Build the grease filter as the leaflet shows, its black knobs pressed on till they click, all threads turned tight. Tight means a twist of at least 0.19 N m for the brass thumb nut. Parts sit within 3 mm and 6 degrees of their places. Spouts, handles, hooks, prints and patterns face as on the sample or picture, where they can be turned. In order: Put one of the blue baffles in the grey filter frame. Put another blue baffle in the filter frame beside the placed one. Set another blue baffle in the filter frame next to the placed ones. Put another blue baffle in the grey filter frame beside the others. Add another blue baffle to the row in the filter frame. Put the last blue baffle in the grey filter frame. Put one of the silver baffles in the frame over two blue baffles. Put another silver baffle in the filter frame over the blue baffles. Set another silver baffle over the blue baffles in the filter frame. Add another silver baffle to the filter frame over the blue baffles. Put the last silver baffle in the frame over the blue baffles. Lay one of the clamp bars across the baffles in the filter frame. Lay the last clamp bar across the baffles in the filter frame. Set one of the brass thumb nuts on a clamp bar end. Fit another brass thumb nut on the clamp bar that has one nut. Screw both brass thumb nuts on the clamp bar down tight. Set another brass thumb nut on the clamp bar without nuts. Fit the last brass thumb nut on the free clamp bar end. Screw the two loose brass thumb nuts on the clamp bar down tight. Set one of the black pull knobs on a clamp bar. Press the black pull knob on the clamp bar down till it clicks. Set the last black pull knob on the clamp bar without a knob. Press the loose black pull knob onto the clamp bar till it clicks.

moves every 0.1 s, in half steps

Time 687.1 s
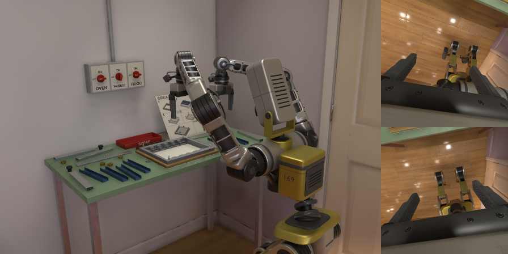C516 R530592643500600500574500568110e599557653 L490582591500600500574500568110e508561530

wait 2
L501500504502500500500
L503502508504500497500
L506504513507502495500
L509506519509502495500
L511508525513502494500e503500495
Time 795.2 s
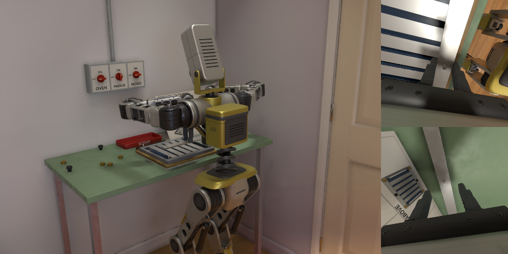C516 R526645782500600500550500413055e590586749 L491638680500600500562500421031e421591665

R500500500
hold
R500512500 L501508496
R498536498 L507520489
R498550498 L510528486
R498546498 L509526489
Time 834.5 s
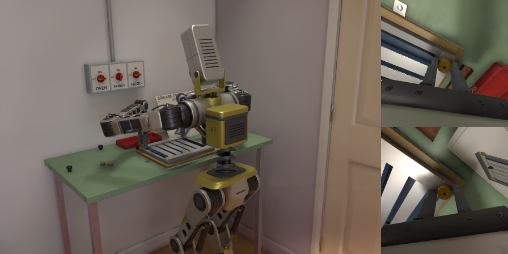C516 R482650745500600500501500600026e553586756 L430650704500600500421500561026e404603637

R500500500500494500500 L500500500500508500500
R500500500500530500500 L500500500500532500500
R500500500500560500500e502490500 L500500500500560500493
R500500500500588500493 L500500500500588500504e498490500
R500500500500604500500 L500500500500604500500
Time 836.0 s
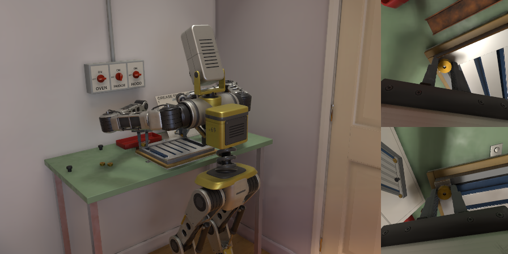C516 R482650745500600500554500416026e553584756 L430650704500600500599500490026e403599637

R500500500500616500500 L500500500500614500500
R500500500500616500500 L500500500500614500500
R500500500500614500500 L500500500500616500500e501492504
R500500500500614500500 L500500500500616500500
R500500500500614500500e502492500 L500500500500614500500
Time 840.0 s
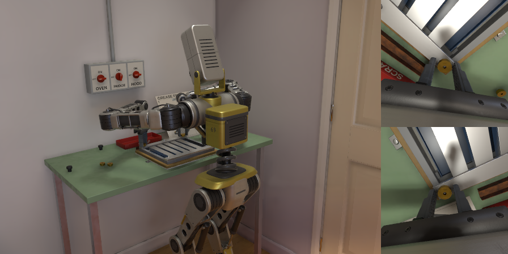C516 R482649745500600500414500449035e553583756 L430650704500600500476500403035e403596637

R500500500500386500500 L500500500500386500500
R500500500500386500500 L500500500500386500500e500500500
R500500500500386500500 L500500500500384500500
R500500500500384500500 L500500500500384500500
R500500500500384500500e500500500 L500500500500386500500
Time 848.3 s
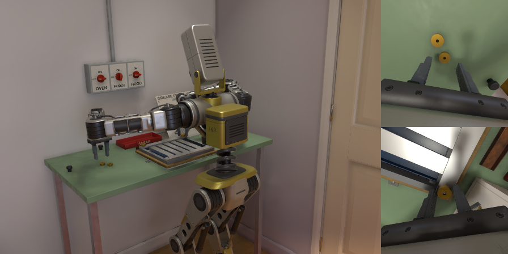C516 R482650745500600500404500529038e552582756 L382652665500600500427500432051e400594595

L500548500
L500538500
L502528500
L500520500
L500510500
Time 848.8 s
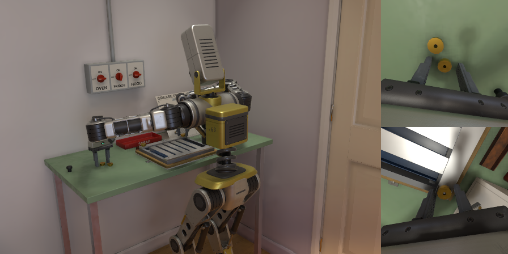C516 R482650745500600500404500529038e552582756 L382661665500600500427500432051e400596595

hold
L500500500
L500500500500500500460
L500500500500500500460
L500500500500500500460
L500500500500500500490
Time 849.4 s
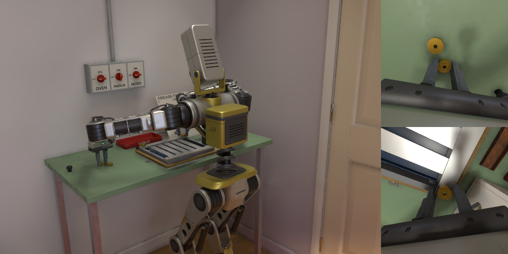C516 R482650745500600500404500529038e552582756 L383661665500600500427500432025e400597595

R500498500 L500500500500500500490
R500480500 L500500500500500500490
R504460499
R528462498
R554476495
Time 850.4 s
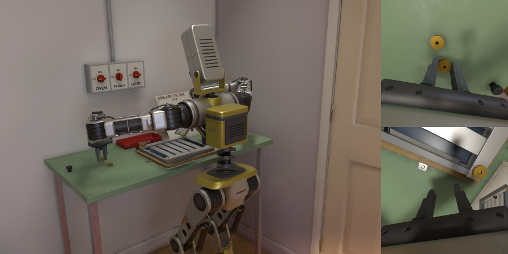C516 R503643743500600500404500529038e573581755 L383652665500600500427501432025e400595595

L540418509e498474500
R500500500 L569440515e497478508
L592468522
L604488524
L606492526
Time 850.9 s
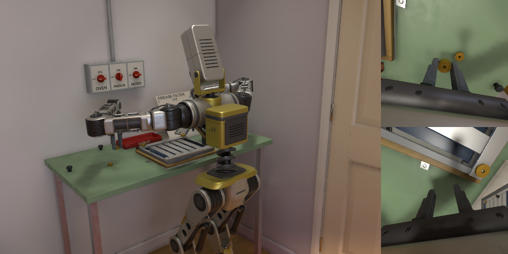C516 R503643743500600500404500529038e574581754 L404641670500600500427500432025e400591597

L606496526
L606496526
L608496526e496498563
L608496526e497496569
L606496524e503498578
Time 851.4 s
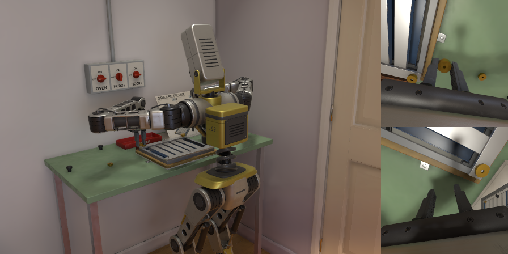C516 R503643743500600500404500529038e574580754 L433640677500600500426500432025e398591612

L606496524e508496588
L606494526500500500500
L606496526
L606494526
L606494524
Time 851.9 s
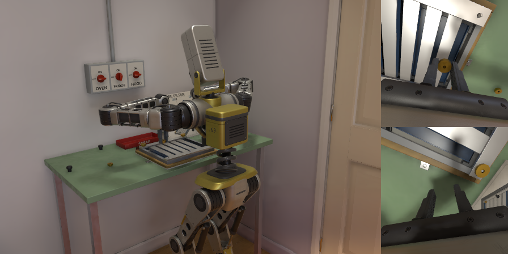C516 R503642743500600500404500529038e574581754 L461639684499600500426500432025e403590638

L606496526
L606496526
L606496526
L606494526
L606494526
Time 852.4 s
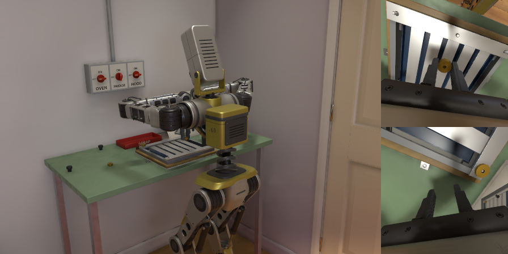C516 R503643743500600500404500529038e574581754 L490638691500600500426500432025e420589664

L606496526
L606496524
L604496524
L590498520
L571500517
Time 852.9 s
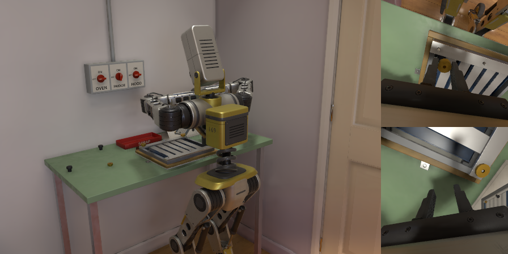C516 R503643743500600500404500529038e574581754 L516637697500600500426499432025e444588680

L540500511
hold
L500498500
hold
hold
hold
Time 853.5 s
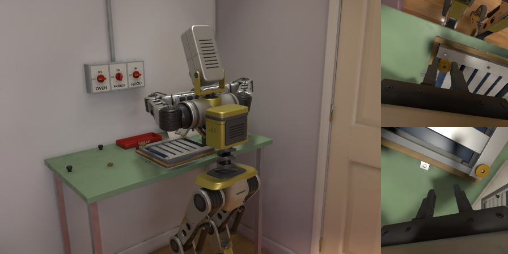C516 R503643743500600500404500529038e574581754 L519637698500600500426500432025e449588682

L498524500
L498548498
L498548498e496514499
Re498500500 L500534500e498508500
L500522500
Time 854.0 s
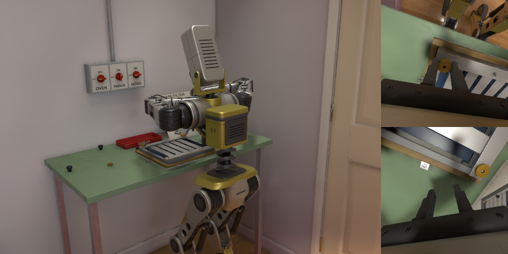C516 R503642743500600500404500529038e574581754 L519645698500600500426500432025e448591682

L500518500
L500514500
L500512500
L500508500
hold
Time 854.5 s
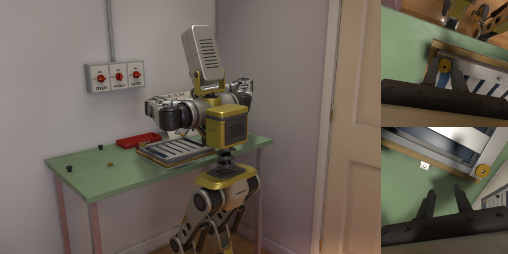C516 R503643743500600500404500529038e574581754 L519649697500600500426500432025e448593682

hold
L500504500500500500512
hold
hold
hold
L500486500
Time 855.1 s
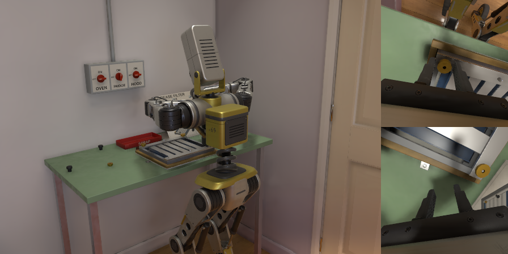C516 R503643743500600500404500529038e574581754 L519649698500600500426500432037e448593682

L500466500
L480462499500492500500
L445472493500480500500
L416486489500468500514
L402494489500464500500
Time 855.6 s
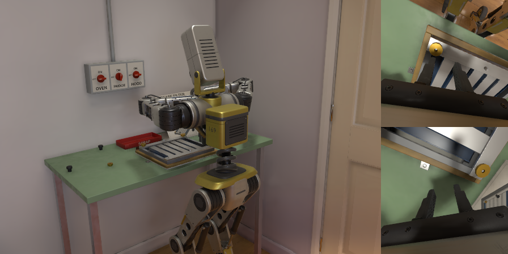C516 R503643743500600500404500529038e574581754 L509642696500600500436501423043e439590678

L400500489498462500500
L399500487498462500500
L399500487498462500500
L399500487500462502500
L400500489500462502500
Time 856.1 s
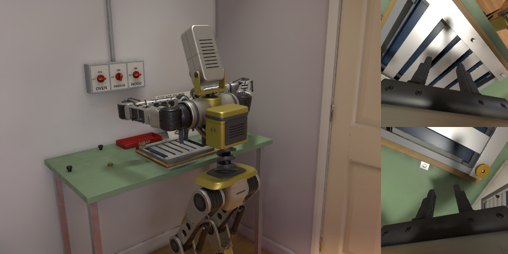C516 R503643743500600500404500529038e574581754 L482642693500600500467500406051e417591661

L400500489500462500500
L399500487498462500500e447492420
L399500487498462500500
L400500489500462502500
L398500490500462502500
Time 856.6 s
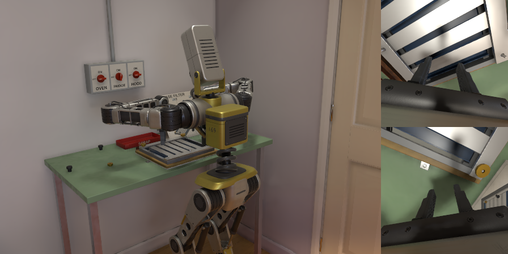C516 R503643743500600500404500529038e574581754 L458642690501600500498500400051e404590639

L398500490500462500500
L400500489500462500500
L399500487500462502500
L399500487500462502500
L400500489500462500500
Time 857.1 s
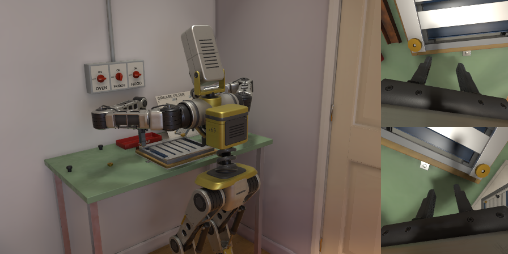C516 R503643743500600500404500529038e574581754 L428642687500600500536500407051e399591621

L400500489500462500500
L397500488498462500500e497494464
L399500487500462502500e498490472
L400500489500462502500
L400502489500462502500
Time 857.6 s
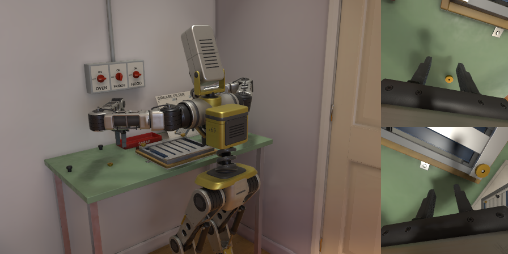C516 R503643743500600500404500529038e574581754 L404642684500600500563500423051e398590611

L400506489500462500500
L400516489500464500500
L408526490500466502500
L424532492500472502500
L451528495500458502500
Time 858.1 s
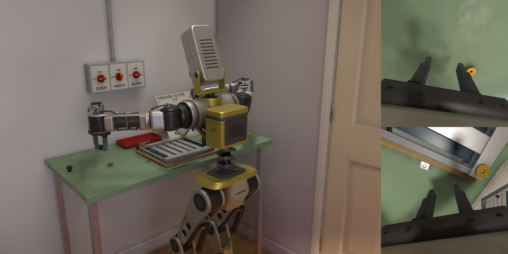C516 R503643743500600500404500529038e574581754 L377647681500600500586500450051e398592612

L480514499500428502500e500498502
L496502501500402502500
L500498500500390500500
L500502500500386500500
L500502500500386500500
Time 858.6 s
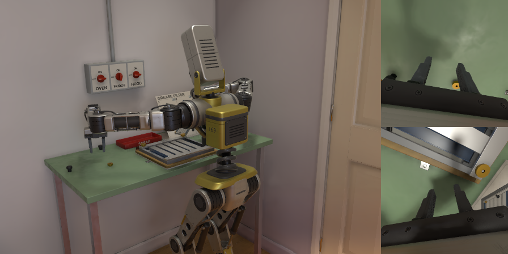C516 R503643743500600500404500529038e574581754 L374649680500600500595500532051e398593612

L502500500500388500500e500500500
L500498500500392500500
L500500500500416500500
L500502500500458500500
hold
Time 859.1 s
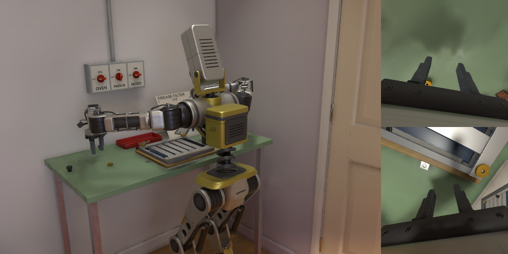C516 R503643743500600500404500529038e574581754 L374649680500600500544500590051e398593613

hold
B498500500
B490500500
B476500500
B461500500
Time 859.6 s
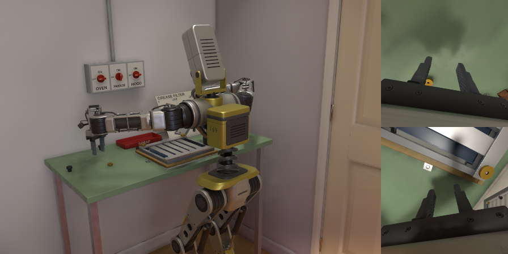C516 R506643740500600500404501529038e577581751 L376650677500600499544500590051e401593609

B451500500
B450500500
B457500500
B471500500
hold
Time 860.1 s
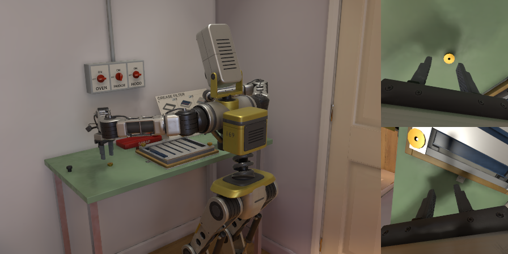C516 R521642722500600500404500529038e591581733 L391649659500600500544500590051e416593591

L498502502
hold
hold
hold
hold
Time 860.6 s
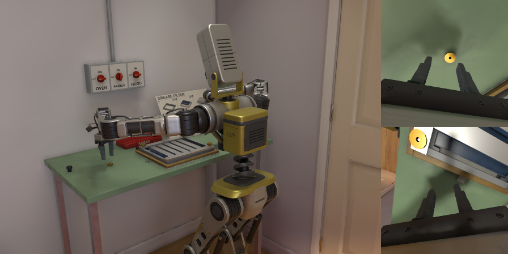C516 R520642722500600500404500529038e591581734 L391649659500600500544500590051e416593591

R500500500500500500506 L500502502
R500500500 L503514508500502500500
R500500500500494500500 L508526513
R500500500500462500500 L508530515500502500500
R500500500500426500500 L506526513500502500500
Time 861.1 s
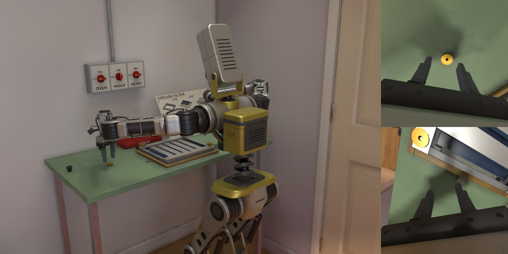C516 R520642722500600500402500518044e591581733 L392653662500600500545500589051e416595593

R500500500500402500500 L503528506500502500500
R500500500500392500500 L500532502
R500500500500388500500e502498500 L500530500
R500500500500386500500 L500520500500500500460
R500500500500386500500 L500510500500500500460
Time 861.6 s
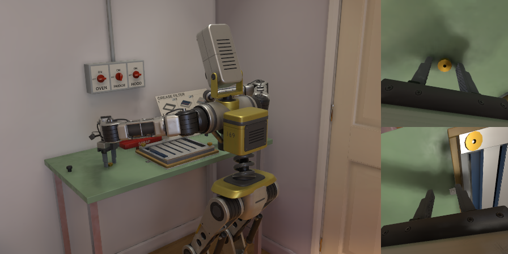C516 R521642722500600500429500429044e591582733 L393660662500600500546500589036e416598595

R500500500500386500500 L500502500500500500464
R500500500498386500500e502498500
R500500500500384500500
R500500500500384500500
R500500500500386500500
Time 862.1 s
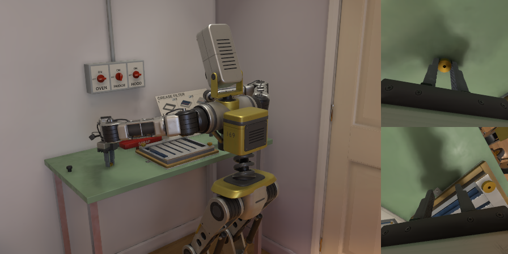C516 R521642722500600500516500401044e592582734 L393660662500600500546500589025e416598595

R500500500500386500500
R500500500500386500500e500500500 L500496500
R500500500500386500500 L500472500
R500500500500386500500 L504440501
R500500500500386500500e500498500 L522416499500494500500
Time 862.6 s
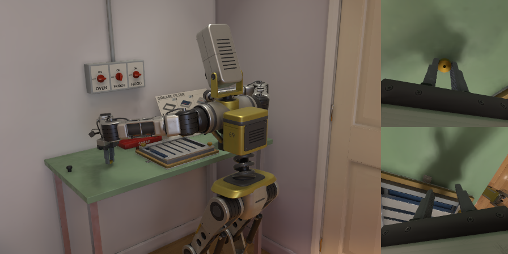C516 R520642722500600500596500473044e592583734 L393655662500600500546500589025e416596594

R500500500500386500500 L546412496500488500500
R500500500500384500500 L576438492500480500500
R500500500500384500500 L600466493500472500500e499486478
R500500500500386500500 L612484491500468498500e500490482
R500500500500388500500 L614490491500468498500e499492492
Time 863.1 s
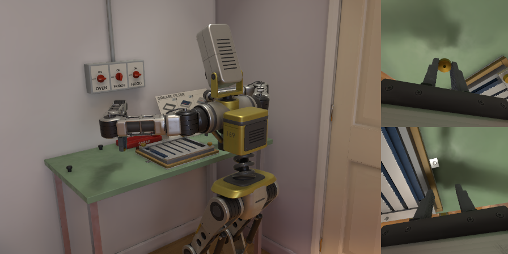C516 R520642722500600500571500570044e592584734 L414640661499600500527500596025e416590589

R500500500500394500500e500500500 L614492491500470498500
R500498498500406500500 L616490492500470498500
R499494480500434500500 L616490492500468498500
R498490458500458500500 L616492490500468500500
R496484442500468500500 L614492491500470500500
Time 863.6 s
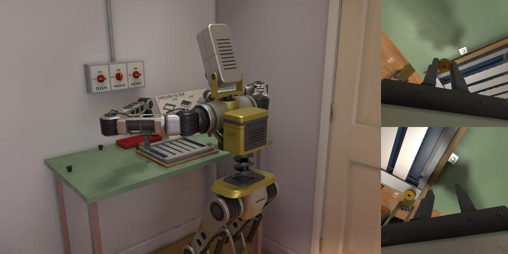C516 R520641718500600500507500600044e591584734 L444638658499600500499500600025e416589592

R495484434500466500500 L610492491500470498500
R495486434500466500500 L598496493500472498500
R495488436500466500500e466484503 L578498493500478498500
R496492444500470500500 L544500496500486498500
R498498454500476500500 L516500500
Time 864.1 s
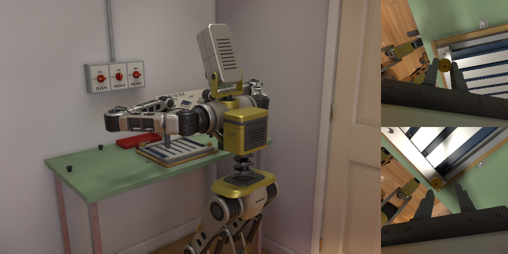C516 R519638701500600500477500597044e583580735 L466637657500600500478500598025e417588604

R498500474
hold
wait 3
R498500500
hold
R498500502500498500500
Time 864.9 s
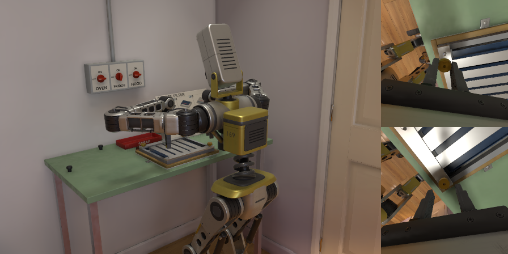C516 R519638698500600500472500596044e581580735 L467637657500600500478500597025e417588605

hold
hold
hold
R500522498 L498522500
R499542496 L498544500
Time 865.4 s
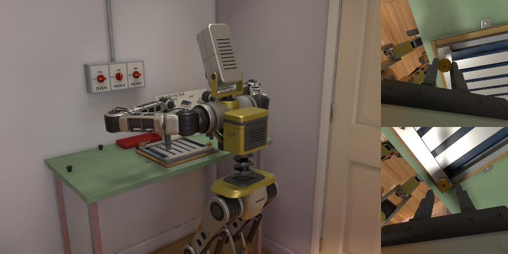C516 R519641698500600500471500596044e581581735 L466640657500600500478500597025e417589605

R499546496 L498546500
R500538500 L500534500
R500528500 L500522498
R500520500 L500516500
R500510500 L500514500
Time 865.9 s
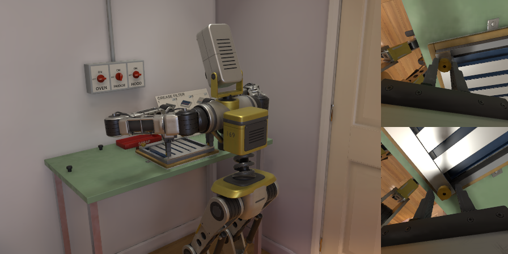C516 R519649697500600500471500596044e580586735 L466647657500600500478500597025e417594604

L502514500
L500508500
hold
hold
R500500500500502500476 L500502500500530500500
R500500500500508500500 L500502500500562500500
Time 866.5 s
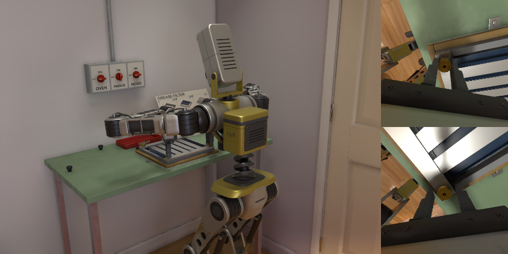C516 R519649697500600500471500596044e580586735 L466649657500600500480500598025e417595604

R500500500500540500500 L500502500500588500500
R500500500500576500500e500496500 L500502500500604500500
R500500500500600500500 L500502500500614500500e500494502
R500500500500610500494 L500502500500616500500
R500500500500614500500 L500502500500616500500
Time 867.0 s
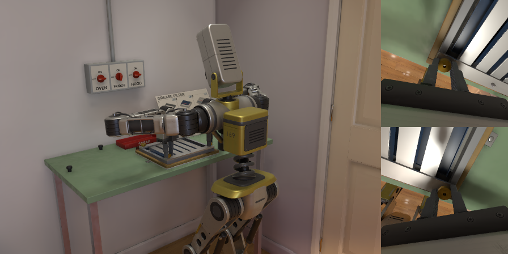C516 R519649697500600500528500596026e580586735 L466649657500600500562500578025e417594604

R500500500500614500500 L500502500500616500500e498492498
R500500500500614500500 L500502500500616500500
R500500500500614500500e500500500 L500502500500614500500
R500500500500614500500 L500502500500614500500
R500500500500614500500 L500504500500614500500
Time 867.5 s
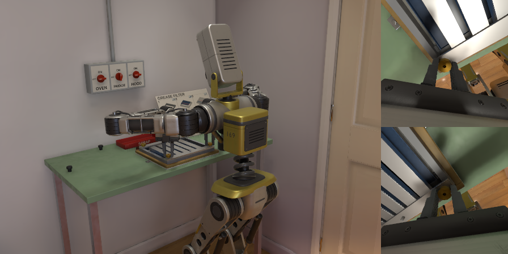C516 R519649698500600500597500524026e580587735 L466649657500600500599500485025e417593604

R500500500500616500500e500500500 L500502500500616500500
R500500500500616500500 L500502500500616500500
R500500500500614500500 L500502500500614500500
R500500500500614500500e498500500 L500502500500614500500e500494502
R500500500500614500500 L500502500500614500500
